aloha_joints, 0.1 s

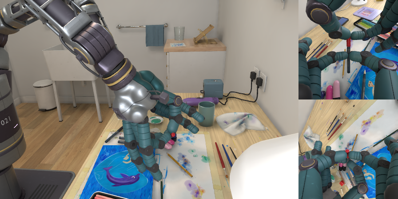R joints -6 48 -26 82 43 27 84, 947 -264 143, 50 23 -83, -51 -70 -50, 3, tips 0 -19 209, 37 124 232, 0 13 210, -37 124 232. L joints -8 64 6 87 -47 -22 85, 929 -228 111, 60 -65 -47, -78 -61 -15, 2, tips 0 17 208, 37 -125 232, 0 -13 211, -37 -124 232. Torso joints 20. Camera 971 -868 514, -13 91 -38, 99 12 -4
[-0.136, 1.118, 0.096, 1.520, -0.827, -0.384, 1.483, 0.01, 0.000, 0.017, 0.208, 0.037, -0.125, 0.232, 0.000, -0.013, 0.211, -0.037, -0.124, 0.232, -0.106, 0.835, -0.448, 1.431, 0.745, 0.476, 1.466, 0.02, 0.000, -0.019, 0.209, 0.037, 0.124, 0.232, 0.000, 0.013, 0.210, -0.037, 0.124, 0.232, 0.020]

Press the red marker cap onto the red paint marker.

[-0.139, 1.118, 0.100, 1.514, -0.828, -0.383, 1.485, 0.00, 0.000, 0.006, 0.201, 0.037, -0.124, 0.232, 0.000, 0.006, 0.200, -0.037, -0.124, 0.232, -0.107, 0.839, -0.446, 1.433, 0.746, 0.479, 1.468, 0.00, 0.000, -0.006, 0.201, 0.037, 0.124, 0.232, 0.000, -0.006, 0.199, -0.037, 0.124, 0.232, 0.020]
